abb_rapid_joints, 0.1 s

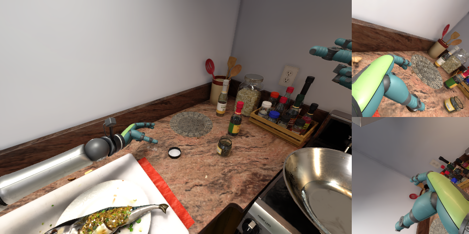R joints 51 55 -11 140 29 -74 143, 496 -242 1408, 74 65 17, 67 -75 -4, 96, tips 15 -12 123, 24 105 124, 6 106 125, -10 40 67, -21 39 60. L joints 48 58 -61 105 32 -18 117, 629 169 1043, 33 -88 -33, -93 -36 3, 94, tips 15 8 124, 24 -101 125, 7 -101 126, -10 -40 67, -22 -39 60. Camera 138 11 1470, 82 10 -56, 12 -99 0
T_ROB_R: MoveAbsJ [50.7,55.1,-11.1,139.7,28.5,-74.1,143.2], vmax, fine, tool0;
T_ROB_R: g_MoveTo 96.0;
T_ROB_R: Set_thumb [15.0,-12.3,123.0];
T_ROB_R: Set_index [23.7,105.4,124.3];
T_ROB_R: Set_middle [6.1,106.3,125.3];
T_ROB_R: Set_ring [-10.2,40.0,66.5];
T_ROB_R: Set_little [-21.4,39.2,59.6];
T_ROB_L: MoveAbsJ [48.4,58.1,-60.8,104.9,32.1,-18.1,117.2], vmax, fine, tool0;
T_ROB_L: g_MoveTo 93.8;
T_ROB_L: Set_thumb [15.2,7.7,124.4];
T_ROB_L: Set_index [23.6,-101.5,125.5];
T_ROB_L: Set_middle [6.8,-100.8,125.6];
T_ROB_L: Set_ring [-10.1,-39.9,66.5];
T_ROB_L: Set_little [-21.6,-38.7,60.0];

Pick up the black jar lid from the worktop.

T_ROB_R: MoveAbsJ [50.7,55.2,-11.1,139.7,28.6,-74.0,143.2], vmax, fine, tool0;
T_ROB_R: Set_thumb [14.9,-12.0,123.1];
T_ROB_R: Set_index [23.8,105.4,124.3];
T_ROB_R: Set_middle [5.4,106.3,125.3];
T_ROB_R: Set_ring [-10.2,40.2,66.3];
T_ROB_R: Set_little [-20.8,39.4,59.4];
T_ROB_L: MoveAbsJ [54.5,54.8,-65.5,106.9,30.9,-32.1,116.1], vmax, fine, tool0;
T_ROB_L: g_MoveTo 93.6;
T_ROB_L: Set_thumb [15.1,8.0,124.7];
T_ROB_L: Set_index [23.6,-100.9,125.1];
T_ROB_L: Set_middle [6.3,-100.7,125.6];
T_ROB_L: Set_ring [-10.1,-39.9,66.0];
T_ROB_L: Set_little [-21.4,-39.1,59.8];
